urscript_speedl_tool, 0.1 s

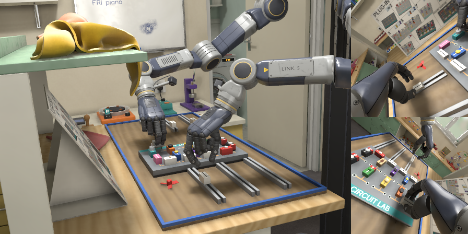R -76 353 1118, 0 100 0, 31 0 -95, 13, tips 15 32 123, 23 60 125, 6 60 125, -11 43 56, -22 42 51. L 52 338 887, 1 100 0, 95 -1 31, 26, tips 14 -26 124, 24 -67 125, 6 -68 125, -10 -40 66, -21 -39 59. Base. Camera 424, -2 24 97, 100 6 0

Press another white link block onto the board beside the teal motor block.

speedl(in_tool([-0.002, -0.014, 0.006, 0.00, 0.00, 0.00]), a=5) # right
rq_move(255) # right
set_thumb([0.000, 0.000, 0.000]) # right
set_index([0.000, 0.000, 0.000]) # right
set_middle([0.000, 0.000, 0.000]) # right
set_ring([0.000, 0.000, 0.000]) # right
set_little([0.000, 0.000, 0.000]) # right
speedl(in_tool([0.012, 0.000, 0.007, 0.00, 0.00, 0.00]), a=5) # left
rq_move(185) # left
set_thumb([0.000, 0.000, 0.000]) # left
set_index([0.000, 0.000, 0.000]) # left
set_middle([0.000, 0.000, 0.000]) # left
set_ring([0.000, 0.000, 0.000]) # left
set_little([0.000, 0.000, 0.000]) # left
set_base([0.000, 0.000, 0.00])
